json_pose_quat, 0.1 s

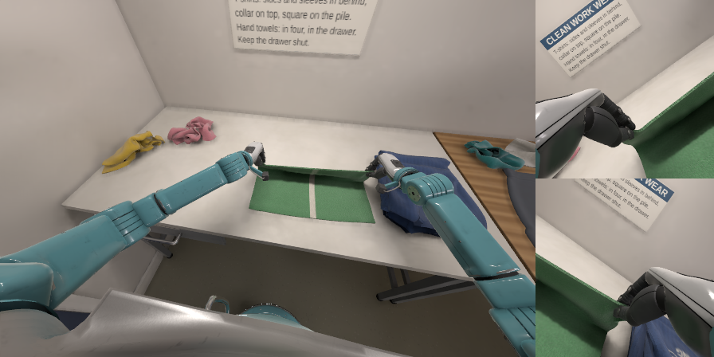R 627 -276 914, 40 18 -90, 91 2 41, 0, tips 16 38 124, 22 49 125, 4 48 126. L 615 123 912, 40 -16 -90, -92 -1 -40, 0, tips 12 -40 124, 22 -49 125, 5 -49 125. Base. Head 10 50. Camera 131 13 1397, 63 11 -77, 18 -98 0
{"right": {"position": [0.627, -0.276, 0.914], "rotation": [0.085, 0.670, 0.708, 0.206], "gripper": 0.000, "thumb": [0.016, 0.038, 0.124], "index": [0.022, 0.049, 0.125], "middle": [0.004, 0.048, 0.126]}, "left": {"position": [0.615, 0.123, 0.912], "rotation": [0.087, -0.682, 0.698, -0.203], "gripper": 0.000, "thumb": [0.012, -0.040, 0.124], "index": [0.022, -0.049, 0.125], "middle": [0.005, -0.049, 0.125]}, "base": [0.000, 0.000, 0.000], "head": [0.176, 0.873]}

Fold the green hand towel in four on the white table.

{"right": {"position": [0.605, -0.278, 0.912], "rotation": [0.094, 0.664, 0.709, 0.220], "thumb": [0.020, 0.075, 0.104], "index": [0.017, 0.023, 0.111], "middle": [0.005, 0.035, 0.118]}, "left": {"position": [0.589, 0.120, 0.911], "rotation": [0.100, -0.681, 0.693, -0.215], "thumb": [0.020, -0.076, 0.104], "index": [0.018, -0.025, 0.112], "middle": [0.005, -0.038, 0.118]}}
